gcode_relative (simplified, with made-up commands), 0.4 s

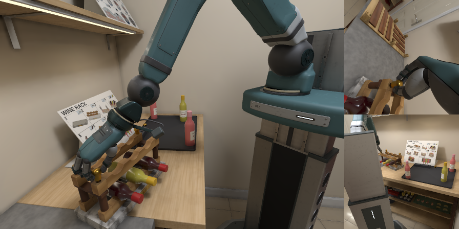R 639 -142 189, 12 -38 -92, 97 24 3, 17, tips 15 31 124, 21 62 126, 4 62 125. Base. Camera 668 268 462, -50 -80 -34, -83 55 -4

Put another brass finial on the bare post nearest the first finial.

G91 G1 X0.4 Y0.0 Z-5.8 A0.0 B-0.3 C-0.2 S2.0
